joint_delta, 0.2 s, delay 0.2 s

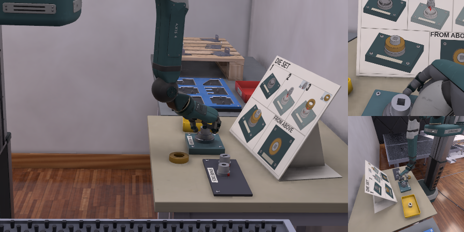R joints -27 89 93 -53 52, 521 272 59, 13 59 -80, 98 -21 0, 27, tips 15 18 124, 15 75 125, 7 44 68. Torso joints 942. Camera 251 -1343 600, 10 95 -29, 99 -9 4

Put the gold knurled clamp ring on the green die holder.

R504463551486498511t500493500i500508500m499499505
